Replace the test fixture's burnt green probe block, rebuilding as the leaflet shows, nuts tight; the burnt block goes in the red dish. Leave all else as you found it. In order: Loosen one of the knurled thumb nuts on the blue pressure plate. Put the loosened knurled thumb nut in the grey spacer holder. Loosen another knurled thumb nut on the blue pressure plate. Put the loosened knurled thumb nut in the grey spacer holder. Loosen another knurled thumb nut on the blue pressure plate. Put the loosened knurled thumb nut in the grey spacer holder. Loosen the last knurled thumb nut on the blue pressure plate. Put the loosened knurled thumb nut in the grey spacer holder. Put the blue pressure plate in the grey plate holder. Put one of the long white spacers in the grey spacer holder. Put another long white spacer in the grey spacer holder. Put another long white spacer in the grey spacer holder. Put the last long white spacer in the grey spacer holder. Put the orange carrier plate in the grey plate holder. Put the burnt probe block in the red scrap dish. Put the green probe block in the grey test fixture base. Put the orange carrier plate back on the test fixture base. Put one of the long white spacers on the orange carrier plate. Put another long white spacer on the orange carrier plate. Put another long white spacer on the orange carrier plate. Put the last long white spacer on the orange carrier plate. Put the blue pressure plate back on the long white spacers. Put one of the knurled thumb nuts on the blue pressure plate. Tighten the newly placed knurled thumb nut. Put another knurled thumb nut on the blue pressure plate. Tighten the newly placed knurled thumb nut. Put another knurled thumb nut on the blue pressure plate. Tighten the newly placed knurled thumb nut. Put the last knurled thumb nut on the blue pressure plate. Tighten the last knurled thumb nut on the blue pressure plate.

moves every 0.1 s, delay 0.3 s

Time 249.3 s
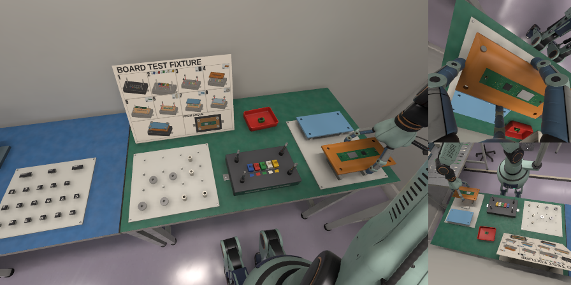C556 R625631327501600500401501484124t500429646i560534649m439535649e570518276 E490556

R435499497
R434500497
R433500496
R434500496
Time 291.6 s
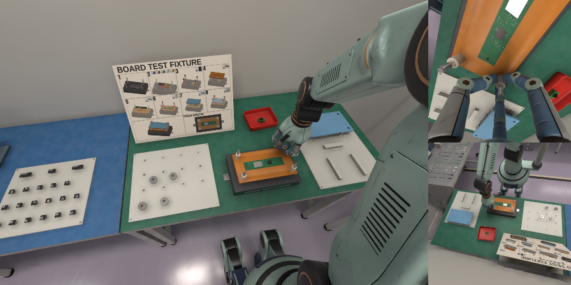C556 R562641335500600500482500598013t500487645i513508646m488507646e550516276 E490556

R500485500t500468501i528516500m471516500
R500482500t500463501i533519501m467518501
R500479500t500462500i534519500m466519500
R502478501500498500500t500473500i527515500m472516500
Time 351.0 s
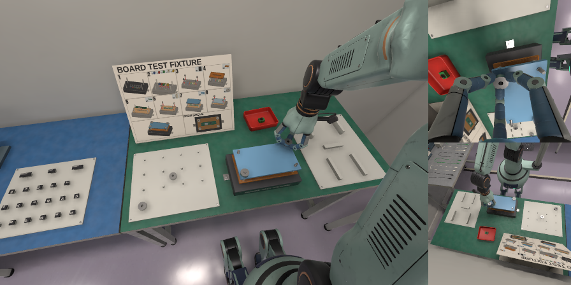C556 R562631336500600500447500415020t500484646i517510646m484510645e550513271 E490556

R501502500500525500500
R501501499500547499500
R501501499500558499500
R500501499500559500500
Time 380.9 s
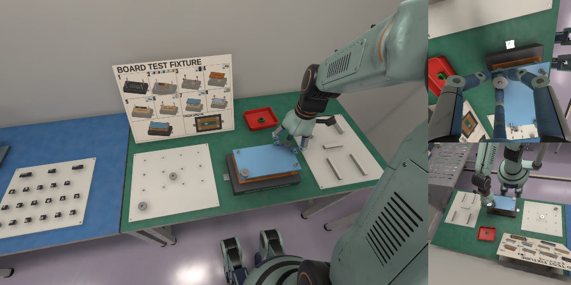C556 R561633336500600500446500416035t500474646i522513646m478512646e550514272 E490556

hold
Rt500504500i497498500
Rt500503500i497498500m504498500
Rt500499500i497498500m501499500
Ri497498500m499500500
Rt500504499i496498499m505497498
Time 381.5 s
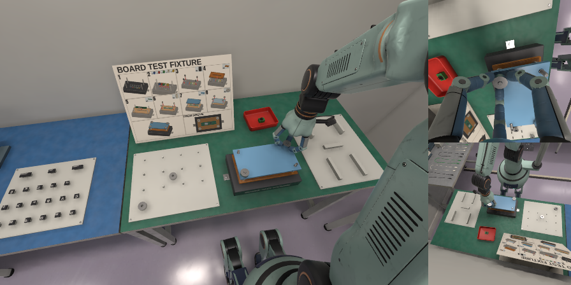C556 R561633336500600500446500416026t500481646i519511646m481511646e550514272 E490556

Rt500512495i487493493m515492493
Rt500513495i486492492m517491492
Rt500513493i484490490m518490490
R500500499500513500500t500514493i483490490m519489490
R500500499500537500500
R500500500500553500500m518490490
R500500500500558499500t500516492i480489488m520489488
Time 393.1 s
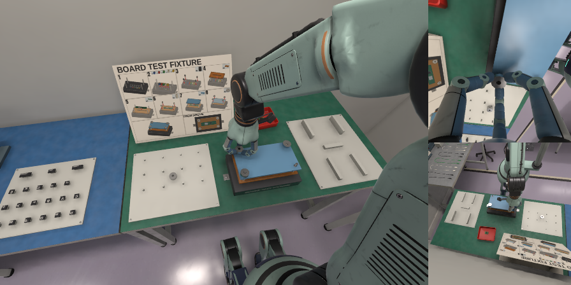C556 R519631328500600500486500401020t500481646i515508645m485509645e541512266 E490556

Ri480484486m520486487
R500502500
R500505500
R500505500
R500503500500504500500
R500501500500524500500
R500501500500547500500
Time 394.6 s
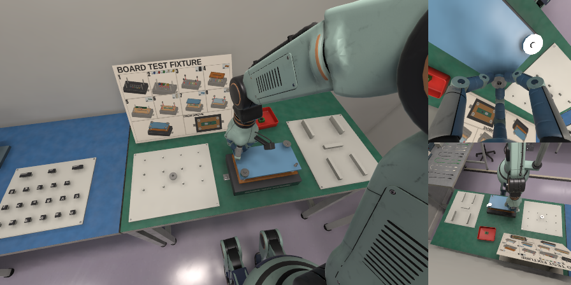C556 R518633329501600500402501482020t500481645i516508645m485510645e541512268 E490556

R501501501500559500500
R501501500500559500500
R501501500500559499500
R501501500500559499500
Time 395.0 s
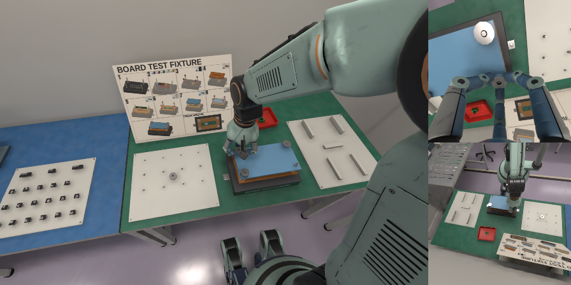C556 R519633329500600500433500574020t500481645i516508645m485509645e541513268 E490556

R501501500500560500500
R501501500500559500500
R500501499500559499500
R500501499500559499500
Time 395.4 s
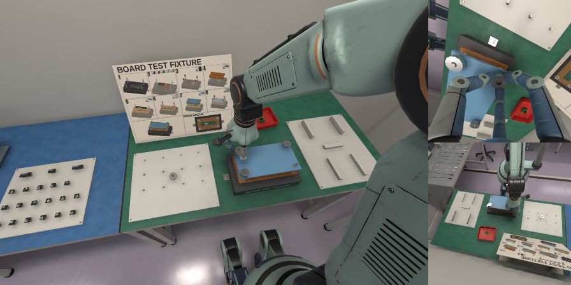C556 R519633329500600500516500599020t500481645i516507645m485509645e541513268 E490556

R500501499501559499500i479485486m518484487
R500501500501560499500
R499501500500560500500
R499501500500560500500
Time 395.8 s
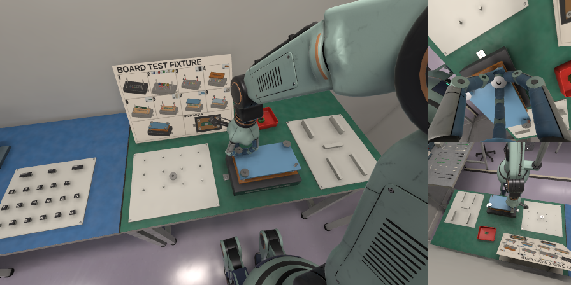C556 R519633329500600499587500549020t500481645i516507645m485509645e541513268 E490556

R499501500500559499500
R499501501500555499500
R499501501500534500500
R499500501501513500500
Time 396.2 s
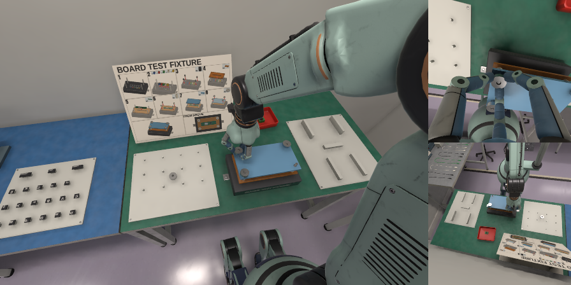C556 R519633329500600500593500462020t500481645i516508645m485509645e541513268 E490556

hold
Rt500521489
Rt500516492i484488490m515488491
R499501501500498500500t500506498i494496498m505495498
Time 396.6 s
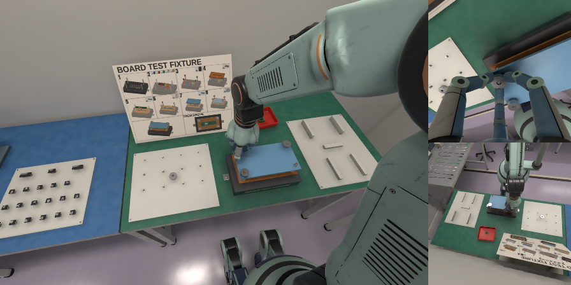C556 R519633329500600500569500427020t500481645i515508645m484509645e541512268 E490556

R499501501500496500500t500499500i501500500m499500500
R500501501500487500500t500497500i503501500m498501500
R500501501500476500500t500496500i503501500m497501500
R499501501500462500500
R499500500500449500500t500499500i501500500
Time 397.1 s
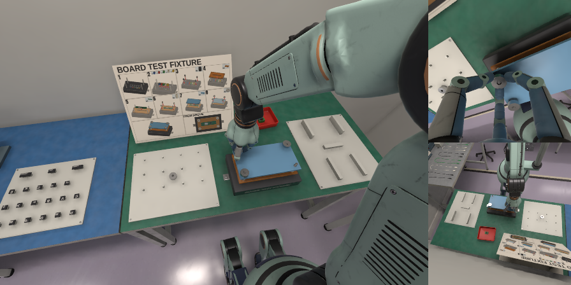C556 R519633329500600500570500429022t500480646i516509646m483510646e541512268 E490556

R500499500499444501500i503502500m498502500
R500499500499444501500t500499500m498502500
R500500500500443500500t500498501i503502500m498502500
R500500500500443500500
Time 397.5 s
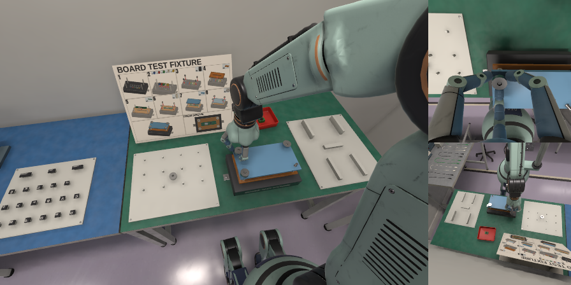C556 R519633329500600500597500476028t500477646i519510646m481510646e541513268 E490556

R500500500500443501500m499501501
R501500500500443501500t500499500i501501500
R501500500500443500500
R500500500500443500500
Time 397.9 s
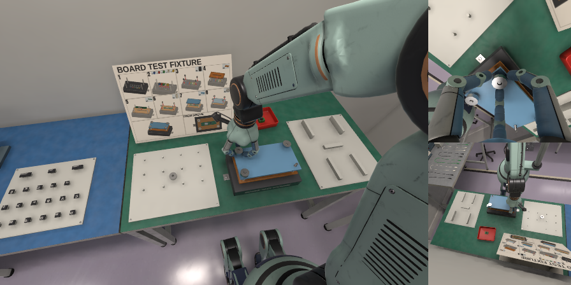C556 R519633329500600500582500558034t500475646i522512646m479512646e541513268 E490556

R499500500499443500500
R500500500499442500500
R500500501500443501500
R500499500500443501500
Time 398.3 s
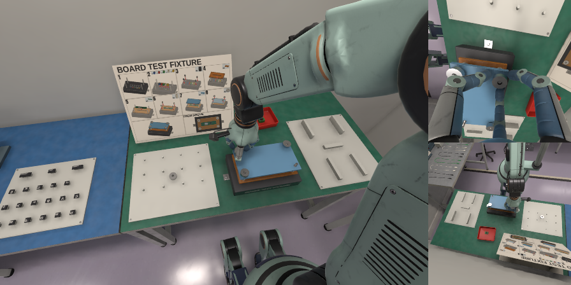C556 R519633329500600500499500600036t500474646i523513646m478513647e541513268 E490556

R500499500500443500500
R500500500500443500500
R500500500500444500500
R500500500500444500500
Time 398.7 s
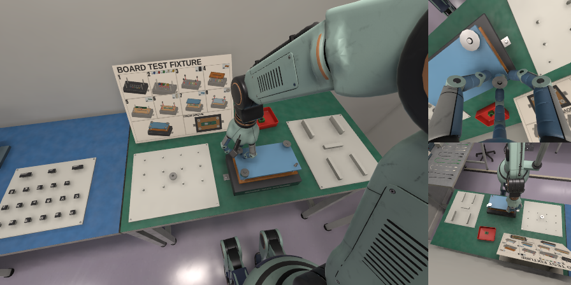C556 R519633329500600500430500572036t500474646i523513646m478513647e541512268 E490556

R500500500500443500500
R500500500499443500500
R500500500499443500500
R500500500500443501500
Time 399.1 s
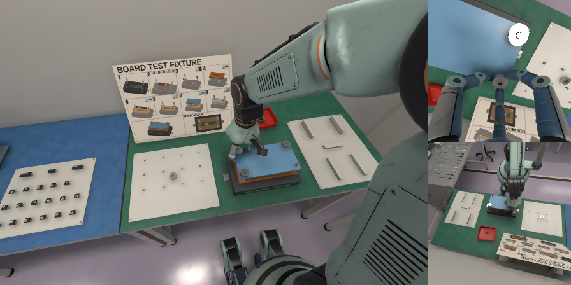C556 R519633329500600500401500483036t500474646i523513646m478513647e541512268 E490556

R500500500500443501500
R500499500500448500500
R500500500500467500500
R500500500500488500500
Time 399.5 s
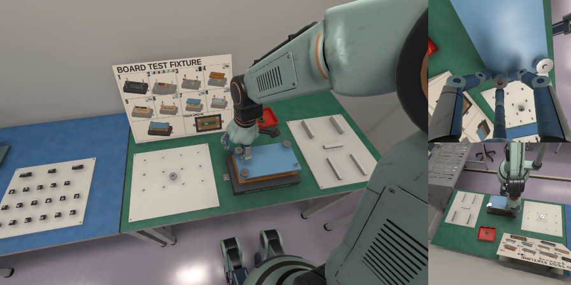C556 R519633329500600500449500414036t500474646i523513646m478513647e541513268 E490556

hold
hold
Rt500504500i496498500m505497499
Ri492496500
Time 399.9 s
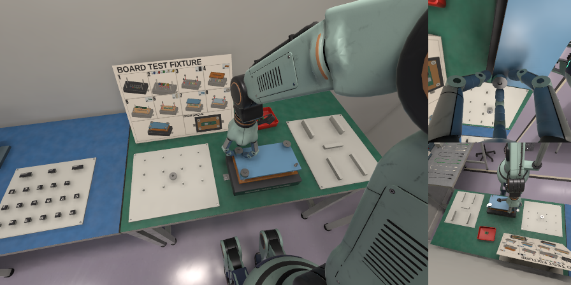C556 R519633329500600500487500401036t500474646i523513646m478513647e541513268 E490556

Rt500504501i496498501m505497500
Rt500504500i496498500m504497500
Rt500505500i500499500m499500500
Rt500502499i496497498m504498498
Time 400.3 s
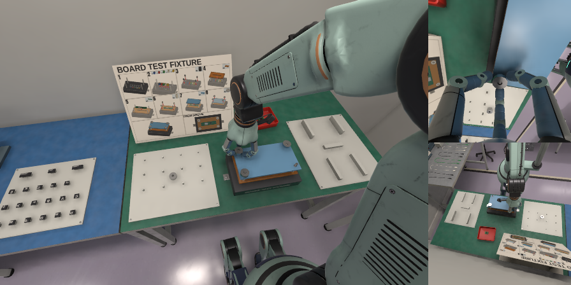C556 R519633329500600500486500401027t500478646i518510647m481511647e541513268 E490556

Rt500508496i488493494m512493494
Rt500513493i481489489m519489489
R500500500500504500500i481490489m519489489
R500500500500525500500i482490490
R500499500500547500500m518490490
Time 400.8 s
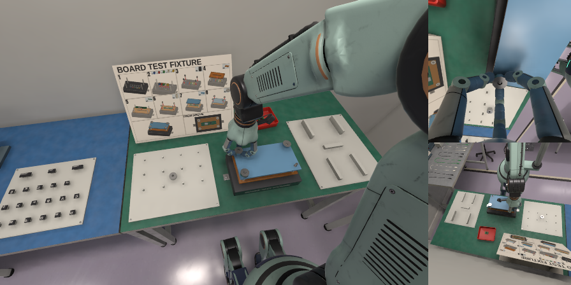C556 R519633329500600500486500401022t500482646i516509646m483510646e541513268 E490556

R500499500500557500500t500513494i480490489m519490490
R500500500500559499500t500515493i478489487m521488488
R500500500500559499500t500517491i475487485m523487486
R500499500501559499500t500518490i474487483m524487484
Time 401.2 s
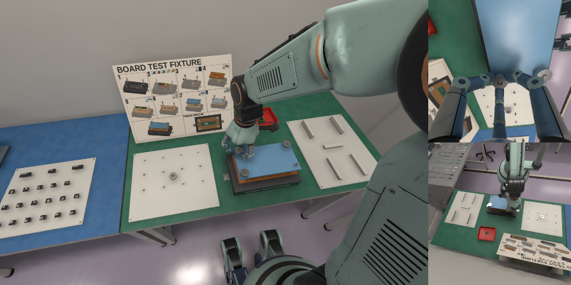C556 R519633329500600500434500425021t500482645i517509646m484509646e541513268 E490556

R501499500501559500500m524487485
R500499500500559500500
R500499500500560500500
R500499500500559500500
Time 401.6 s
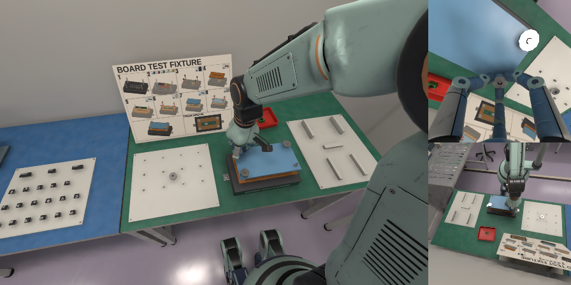C556 R519633329500600500400500504020t500482645i517508646m484509645e541512268 E490556

R500499500500559500500
R500499500500559499500
R500499500500559499500
R500499501500560500500
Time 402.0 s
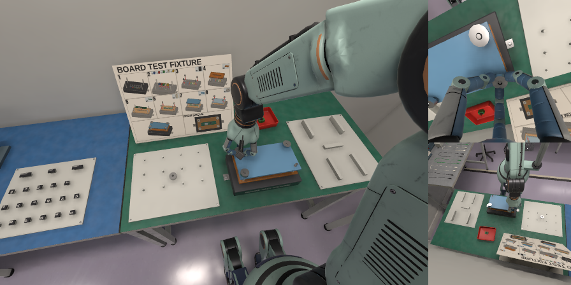C556 R519633329500600500442500581020t500482645i517508646m484509645e541512268 E490556

R500499501500560500500
R500499501500559499500
R500499501500559499500
R500499501501559499500
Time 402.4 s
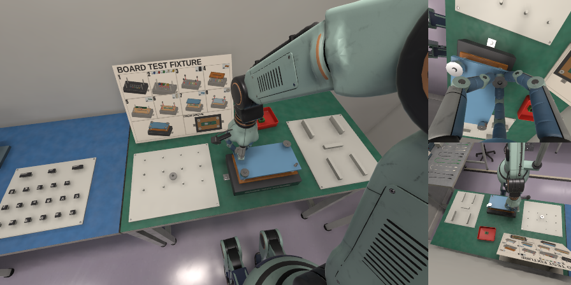C556 R519633329500600500527501596020t500482645i517508646m484509645e541513268 E490556

R500499501501560499500
R500499501500559500500
R500499501500560500500
R500499501501560499500
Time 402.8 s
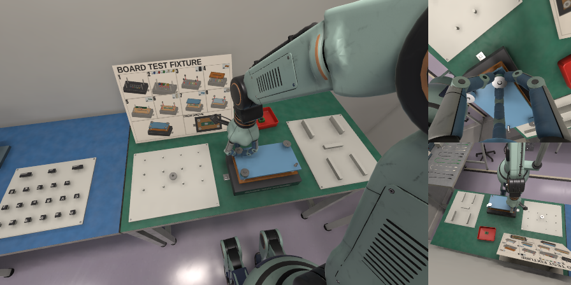C556 R519633329500600500592500539020t500482645i516508646m484508646e541513268 E490556

R501499501501559499500
R501499501500555500500
R501499501500534500500
hold
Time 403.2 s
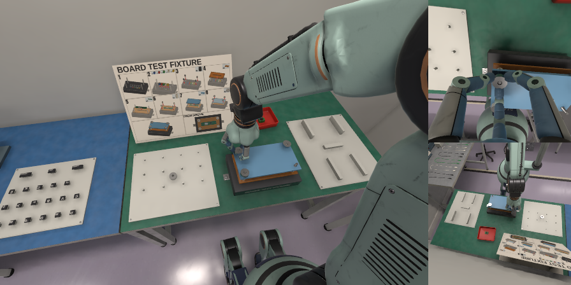C556 R519633329500600500588500452020t500482645i516508646m484508646e541513268 E490556

hold
R501499500500500500500
hold
Rt500514493i480491488m519491489
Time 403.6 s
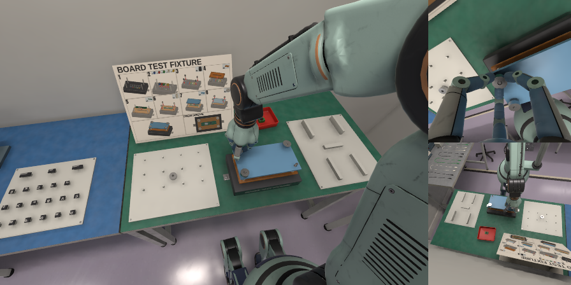C556 R519633329500600500569500428020t500482645i516509646m484508646e541513268 E490556

R501499501500498500500t500505498i493497497m507497497
R501499501500496500500t500499500i501500500m499500500
R501500500500488500500t500497500i503501500m498501500
R500500500500476500500t500496500i504502500m497502500
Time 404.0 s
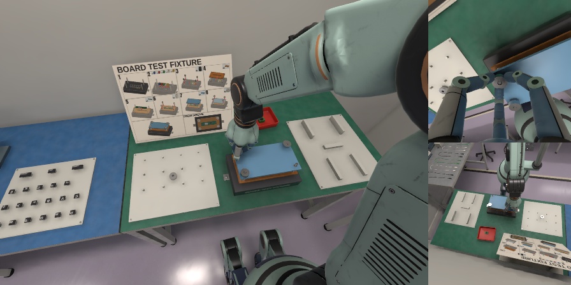C556 R519633329500600500569500428021t500482645i516509646m483509646e541513268 E490556

R500500500500461500500
R500500500500450500500t500499500
R500500500500445501500t500499500i502501500m498501500
R500500500500444501500t500498500i502501500m499502500
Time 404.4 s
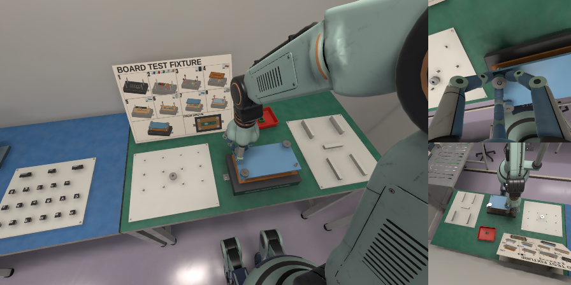C556 R519633329500600500590500457029t500478646i520511646m480511646e541513268 E490556

R501500500500442500500t500497501i502501501
R500500500500443500500i501501501m499501500
R500500500499442500500
R500500500499444500500
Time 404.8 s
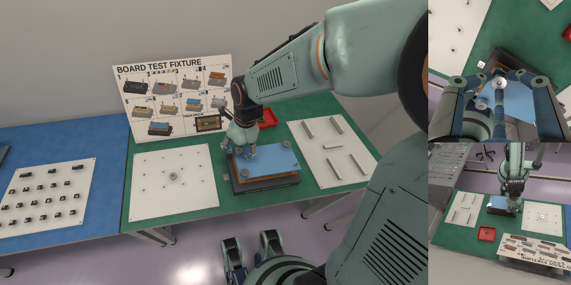C556 R519633329500600500592500539033t500476646i522512646m478512646e541513268 E490556

R500500500500444501500
R500500500500443501500
R500500500500443500500
R500500500500442500500
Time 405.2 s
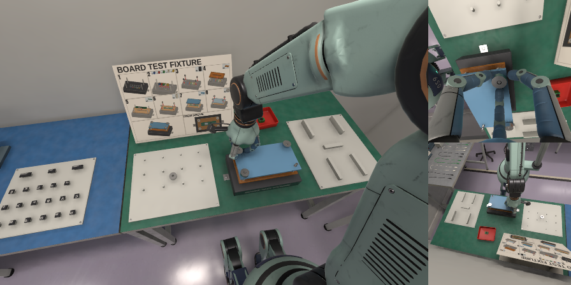C556 R519633329500600500531500595035t500474647i522513647m477513646e541513268 E490556

R500500500499444500500
R500500500499443500500
R500500500500443501500
R500500500500443501500
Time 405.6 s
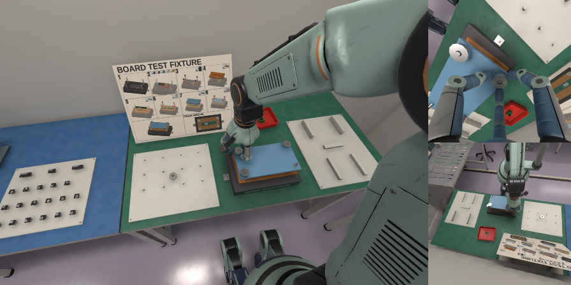C556 R519633329500600500447500585035t500474647i522513647m477513646e541513268 E490556

R500500500500444500500
R500500500500443500500
R500500500500443500500
R500500500500443500500
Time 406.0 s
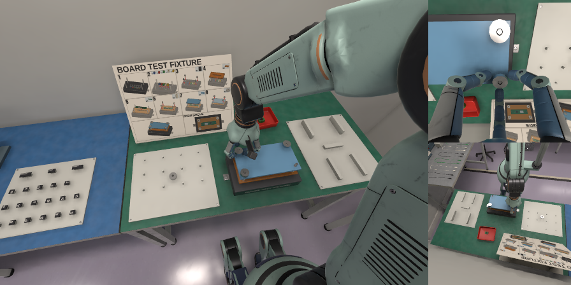C556 R519633329500600500401500516035t500474647i522513647m477513646e541513268 E490556

R500500500500443500500
R500500500500443500500
R500500500500443501500
R500500500499448501500
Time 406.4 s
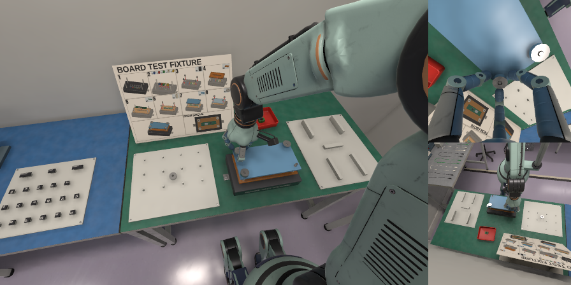C556 R519633329500600500424500435035t500474647i522513647m477513646e541513268 E490556

R500500500500467500500
R500500500500488500500
hold
R500500500500500500500
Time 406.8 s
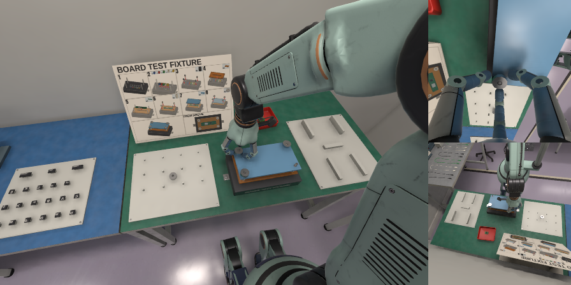C556 R519633329500600500482500402035t500474647i522513647m477513646e541513268 E490556

Rt500505500i495497500m504498500
hold
Rt500505500i495497500m504498500
Rt500505500i496498500m504498500
Rm504498500
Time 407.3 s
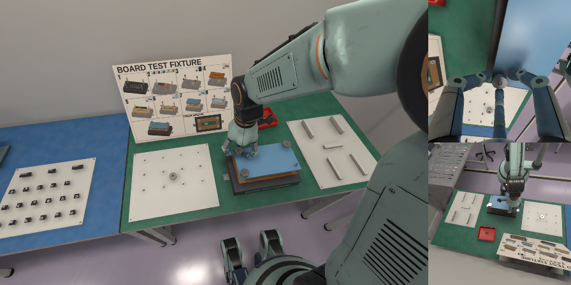C556 R519633329500600500487500401034t500475647i521512647m478512646e541513268 E490556

Rt500504498i494497497m505497498
Rt500512494i484491491m515492492
Rt500519490i475486484m523487485
R500500500500504500500t500520489i475485483m524486484
R500499500500525500500
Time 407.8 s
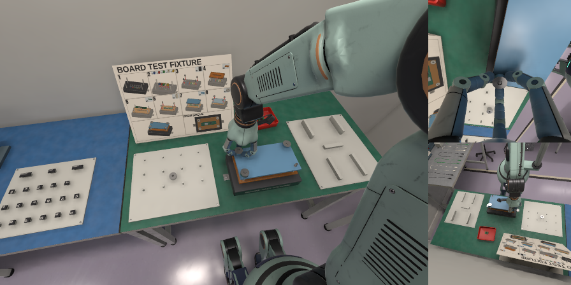C556 R519633329500600500487500401022t500481646i516509647m483510646e541513268 E490556

R500499500500547499500i475485483
R500499500500558499500
R500499500500559500500m524488485
R500499500501559500500
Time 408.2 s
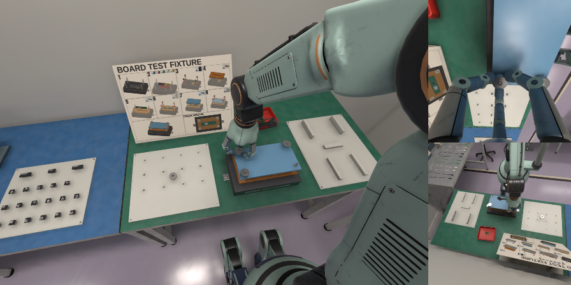C556 R519633329500600500452500412020t500482646i516509646m484509645e541513268 E490556

R500499500500559499500
R500499500500560499500
R500499500500560500500
R500499500501560500500
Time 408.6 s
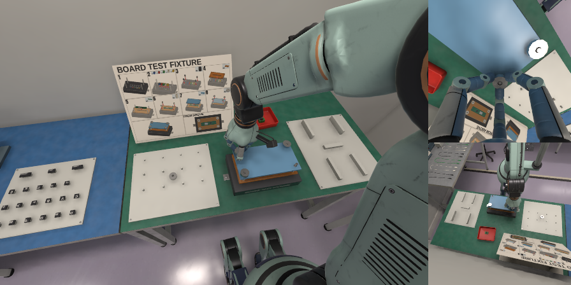C556 R519633329500600500404500471020t500482646i516509646m484509645e541513268 E490556

R500499500500559499500
R500499501500560499500
R500499501500560500500i473486482m523487485
R500499500501559500500
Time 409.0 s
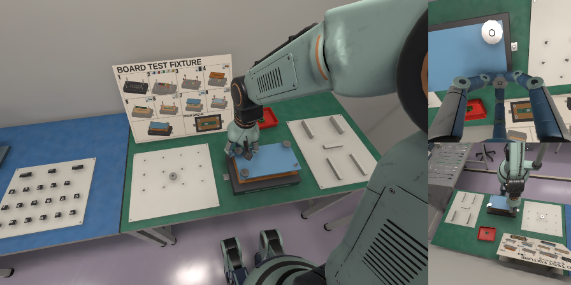C556 R519633329500600500418500557020t500482646i516508646m484509645e541513268 E490556

R500499501501559499500
R500499501500559499500
R500499501500560500500
R500499501500559500500
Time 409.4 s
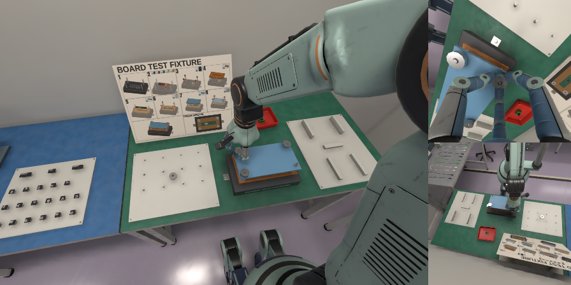C556 R519633329500600500494500600020t500482646i516508646m484509645e541513268 E490556

R500499501500560499500
R500499501501559499500
R501499501501559499500
R501499501500559500500
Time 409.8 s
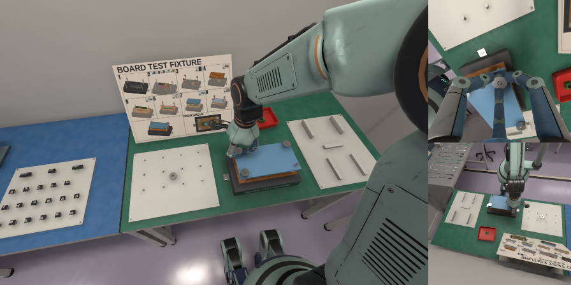C556 R519633329500600499574500567020t500482646i516509646m484508645e541513268 E490556

R501499501500559500500
R501499500500559499500
R500499500500555499500i475485483m524490486
R501499500500535500500
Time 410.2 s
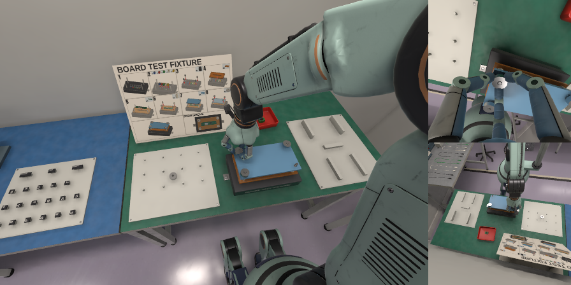C556 R519633329500600500596500473020t500482646i515509646m483508645e541513268 E490556

R501499500500513500500
hold
hold
R501499500500498500500t500515493i480489488m519491490
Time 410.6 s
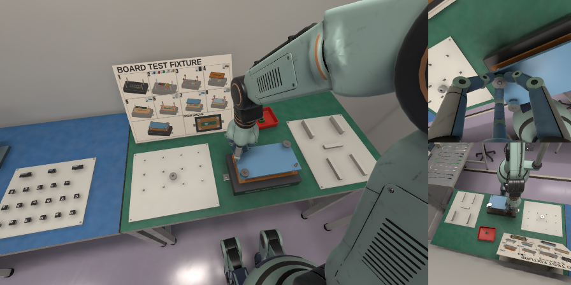C556 R519633329500600500569500428020t500482646i516508646m484509646e541513268 E490556

R501499500500496500500t500505498i493496497m507497497
R501499500500488500500t500499500i501500500m499500500
R501499500500476500500t500497500i503501500m498502500
R500500500500461500500t500495500i505502500m497503500
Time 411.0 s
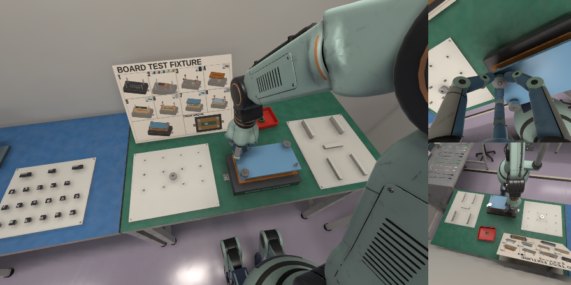C556 R519633329500600500570500429021t500481646i516509646m483509646e541513268 E490556

R500500500500450500500t500494500i506503500m497504500
R500500500500444501500t500496500m497503500
R500500500500443501500i502502500
R500500500500443500500
